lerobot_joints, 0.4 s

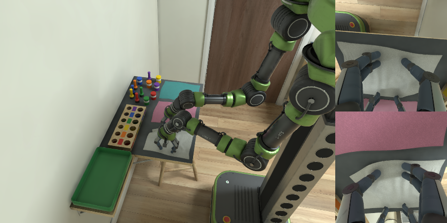R joints -19 5 93 -15 -60 -156, 541 -85 25, 0 0 -100, -100 2 0, 45, tips 0 -31 146, 12 31 147, -12 31 147. L joints -22 6 91 -15 -60 -156, 544 60 25, 0 0 -100, 100 -2 0, 45, tips 0 31 146, 12 -31 147, -12 -30 147. Torso joints 631. Base. Camera 390 842 1045, 14 -71 -69, -98 -19 0
{"right_j1.pos": -19.4, "right_j2.pos": 4.6, "right_j3.pos": 93.0, "right_j4.pos": -15.2, "right_j5.pos": -60.3, "right_j6.pos": -156.0, "right_grip.pos": 36, "right_thumb_x.pos": 0.0, "right_thumb_y.pos": -31.4, "right_thumb_z.pos": 145.6, "right_index_x.pos": 11.5, "right_index_y.pos": 30.9, "right_index_z.pos": 146.8, "right_middle_x.pos": -11.5, "right_middle_y.pos": 30.8, "right_middle_z.pos": 147.1, "left_j1.pos": -22.2, "left_j2.pos": 6.3, "left_j3.pos": 90.9, "left_j4.pos": -15.4, "left_j5.pos": -60.0, "left_j6.pos": -155.8, "left_grip.pos": 36, "left_thumb_x.pos": 0.0, "left_thumb_y.pos": 31.3, "left_thumb_z.pos": 145.8, "left_index_x.pos": 11.5, "left_index_y.pos": -30.8, "left_index_z.pos": 146.6, "left_middle_x.pos": -11.5, "left_middle_y.pos": -30.5, "left_middle_z.pos": 146.6, "t1.pos": 630.9, "forward.pos": 0.0, "left.pos": 0.0, "turn_left.pos": 0.0}

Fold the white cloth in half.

{"right_j1.pos": -19.3, "right_j2.pos": 4.9, "right_j3.pos": 90.6, "right_j4.pos": -15.5, "right_j5.pos": -58.2, "right_j6.pos": -155.5, "right_grip.pos": 36, "right_thumb_x.pos": 0.0, "right_thumb_y.pos": -31.7, "right_thumb_z.pos": 145.6, "right_index_x.pos": 11.5, "right_index_y.pos": 30.5, "right_index_z.pos": 147.1, "right_middle_x.pos": -11.5, "right_middle_y.pos": 30.8, "right_middle_z.pos": 147.2, "left_j1.pos": -22.1, "left_j2.pos": 6.5, "left_j3.pos": 88.6, "left_j4.pos": -15.7, "left_j5.pos": -58.0, "left_j6.pos": -155.4, "left_grip.pos": 36, "left_thumb_x.pos": 0.0, "left_thumb_y.pos": 31.6, "left_thumb_z.pos": 145.9, "left_index_x.pos": 11.5, "left_index_y.pos": -31.0, "left_index_z.pos": 146.5, "left_middle_x.pos": -11.5, "left_middle_y.pos": -30.4, "left_middle_z.pos": 147.0, "t1.pos": 630.9, "forward.pos": 0.0, "left.pos": 0.1, "turn_left.pos": 0.0}
